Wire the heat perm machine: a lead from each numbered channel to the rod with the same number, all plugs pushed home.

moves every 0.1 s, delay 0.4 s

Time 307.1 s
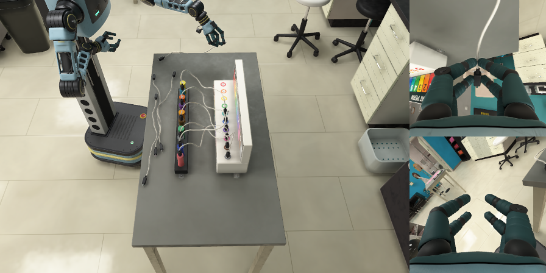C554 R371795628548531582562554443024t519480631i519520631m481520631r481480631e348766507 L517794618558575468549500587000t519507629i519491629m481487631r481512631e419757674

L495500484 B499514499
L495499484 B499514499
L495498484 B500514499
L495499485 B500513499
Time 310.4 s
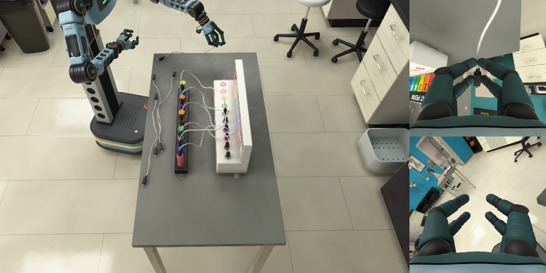C554 R394802639529530591567562459028t519478631i519522631m481522631r481478631e361757521 L517794617558575468548500587000t519507629i519491629m481487631r481512631e426759683

R532501480481484498500
R530501483479487499500e542473507
R527502488477489499500
R524502491476492499500
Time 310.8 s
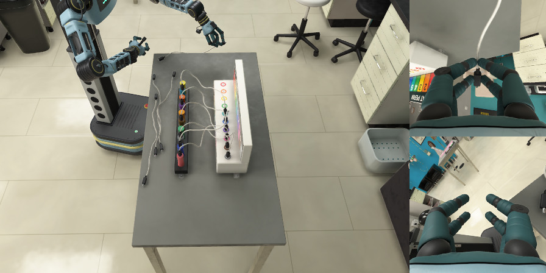C554 R407805628507541591575558468028t519478631i519522631m481522631r481478631e373748516 L517794617558575468548500587000t519507629i519491629m481487631r481512631e426759683

R521501494475494499500
R518500497475496498500
R515499500475498498500
R513499501475499497500
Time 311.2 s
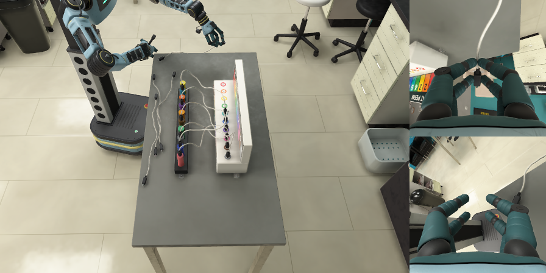C554 R417806621494560580581550469028t519478631i519522631m481522631r481478631e387739518 L517794617558575468548500588000t519507629i519491629m481487631r481512631e425759683

R510499502474501497500
R509498503475501497500
R507498503475502496500 L498498500
R506499504475503496500e526483540
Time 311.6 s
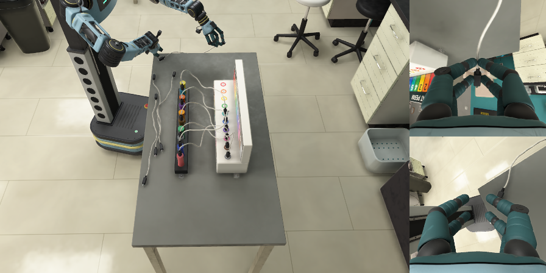C554 R423807619490580560584539462028t519478631i519522631m481522631r481478631e399730524 L517794617558575468548500588000t519507629i519491629m481487631r481512631e425759683

R504500504475503497500e524484543
R503501504476503497500 L499499500
R502504504479502498500
R502509505482502498500
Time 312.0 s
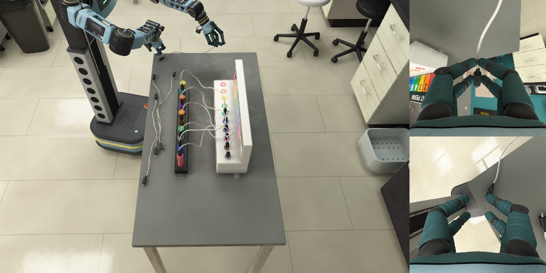C554 R427807619493593535584524452028t519478631i519522631m481522631r481478631e409724534 L517794617558575468548500588000t519507629i519491629m481487631r481512631e425759683

R502515505487501499500
R502518506492501499500
R501514504 Li500521488
hold
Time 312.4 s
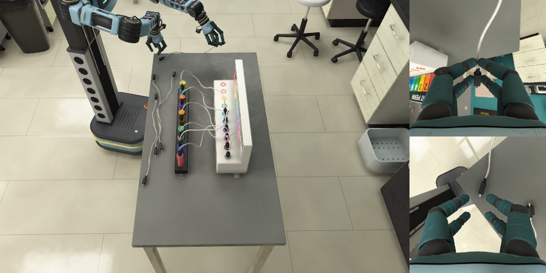C554 R429807620497600509583507445028t519478631i519522631m481522631r481478631e416720548 L517794617558575468548500588000t519507629i519491629m481487631r481512631e425759683

hold
hold
hold
hold
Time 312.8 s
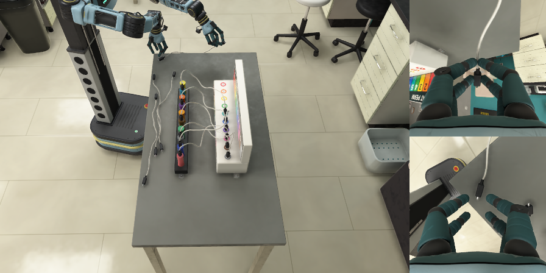C554 R430813622497600497583500444028t519478631i519522631m481522631r481478631e418722557 L517794617558575468548500588000t519507629i519491629m481487631r481512631e425759683

hold
L498499501
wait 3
R501503501500504500500
R504507503500509500500
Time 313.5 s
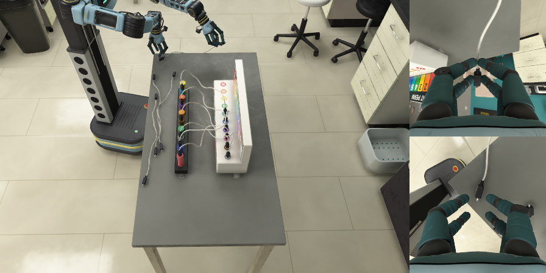C554 R430813622498600496583500444028t519478631i519522631m481522631r481478631e418723557 L517794617558575468548500587000t519507629i519491629m481487631r481512631e425759683

R506511505500515500500
R509515507500519500500
R511520509500518500500
R514523511500515500500e497516519
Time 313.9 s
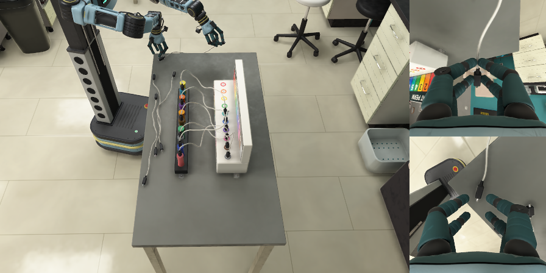C554 R430814622498600497581500442028t519478631i519522631m481522631r481478631e418723557 L517794617558575468548500587000t519507629i519491629m481487631r481512631e425759684

R511523510500509499500
R508520507
R504513504
hold
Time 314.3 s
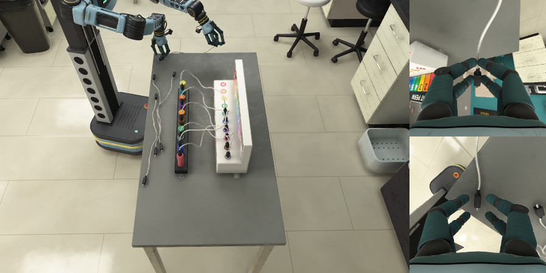C554 R433819624496600497569500427028t519478631i519522631m481522631r481478631e417727560 L517794617558575468548500588000t519507629i519491629m481487631r481512631e425759684

hold
hold
L500499500
hold
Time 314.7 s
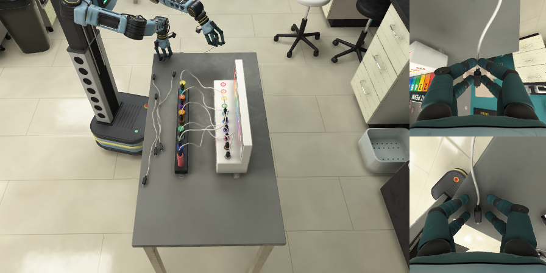C554 R436825627497600497564500423027t519479631i519522631m481522631r481478631e416732566 L516794617558575468548500587000t519507629i519491629m481487631r481512631e425759684

Rt500504500i500496500m500495500r500504500
hold
R499503499r500504500 L499500500
Rt500504500i500496500m500495500r500504500
Ri500496500m500495500r500504500
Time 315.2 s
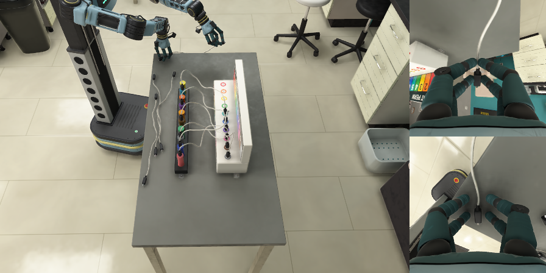C554 R436825627497600497564500423027t518479631i519522631m481522631r481478631e416732566 L516794617558575468548500587000t519507629i519491629m481487631r481512631e425759683

Rt500504500m500495500r500504500
Rt500504500i500496500m500495500r500504500
Ri500496500m500496500r500504500
Rt500504501m500501500r500499500
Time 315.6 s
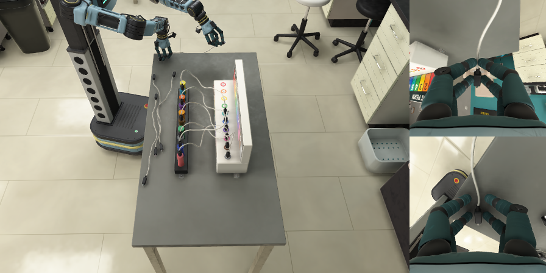C554 R437825627498600498564500423021t518482631i519519631m481516631r481483631e416732566 L516794617558575468548500587000t519507629i519491629m481487631r481512631e425759683

Rt500504501i500501501m500501500r500499500
Rt500504500i500502500
Rt500509496i500484494m500481492r500519493
R500503497t500519489i500468482m500465480r500534481
Rt500524485i500461474m500459471r500541472
